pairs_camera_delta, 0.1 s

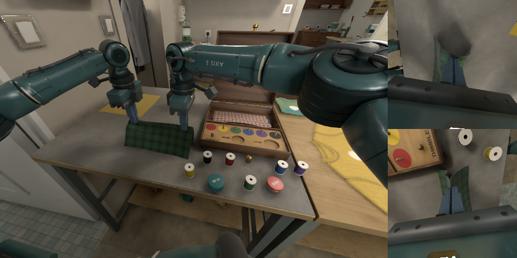R -31 -11 482, -1 79 62, -21 60 -77, 2. L -210 -35 516, -1 78 62, 22 -60 77, 2. Base. Head 12 38. Camera 388, 0 -79 -61

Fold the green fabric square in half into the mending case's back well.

R: position x=+4 y=-14 z=-8 rotation rx=+0.4 ry=+0.1 rz=-0.2 grip=-1 | L: position x=+4 y=-14 z=-7 rotation rx=+0.4 ry=+0.0 rz=+0.0 grip=-1 | base forward=+0 left=+0 turn_left=+0.0
